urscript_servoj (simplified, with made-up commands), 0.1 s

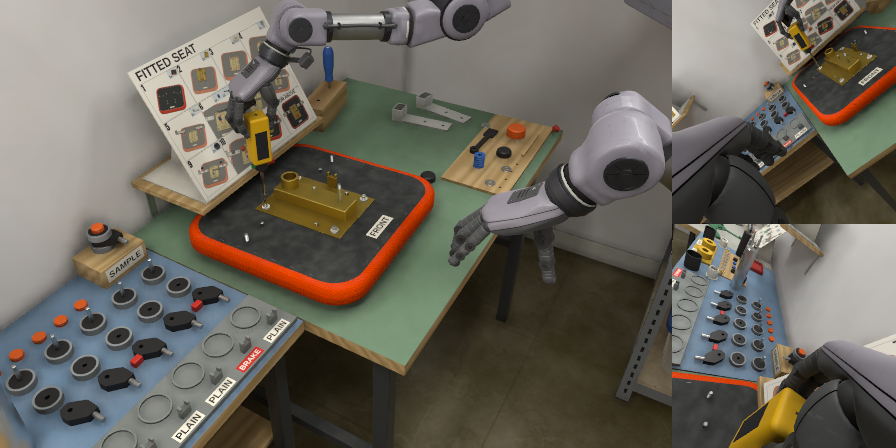R joints 56 0 40 10 -61 -17, 750 -244 262, -1 -1 -100, 97 26 -1, 36, tips 15 19 124, 23 70 125, 5 70 125, -12 43 56, -28 40 50. L joints 10 36 124 52 -89 -18, 475 325 325, 6 6 -100, -74 67 0, 96, tips 15 12 123, 26 -105 124, 5 -106 125, -16 -106 122, -40 -102 103. Torso joints 578. Base. Camera 819 894 893, -15 -77 -62, -98 22 -3
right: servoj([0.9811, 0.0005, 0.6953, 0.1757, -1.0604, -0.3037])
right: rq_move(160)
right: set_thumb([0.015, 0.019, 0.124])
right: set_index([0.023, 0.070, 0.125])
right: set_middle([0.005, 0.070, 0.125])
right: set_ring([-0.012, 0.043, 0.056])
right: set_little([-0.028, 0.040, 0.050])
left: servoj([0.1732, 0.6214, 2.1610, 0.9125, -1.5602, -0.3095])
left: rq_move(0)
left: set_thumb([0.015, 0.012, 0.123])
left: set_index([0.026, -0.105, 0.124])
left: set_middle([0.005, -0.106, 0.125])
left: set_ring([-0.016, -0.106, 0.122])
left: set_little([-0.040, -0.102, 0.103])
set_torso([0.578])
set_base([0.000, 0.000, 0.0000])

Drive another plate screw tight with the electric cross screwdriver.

right: servoj([0.9860, 0.0011, 0.6787, 0.1769, -1.0481, -0.3069])
right: rq_move(202)
right: set_thumb([0.018, 0.059, 0.109])
right: set_index([0.022, 0.050, 0.119])
right: set_middle([0.005, 0.050, 0.117])
right: set_ring([-0.012, 0.042, 0.056])
right: set_little([-0.027, 0.040, 0.051])
left: servoj([0.1742, 0.6202, 2.1602, 0.9118, -1.5610, -0.3103])
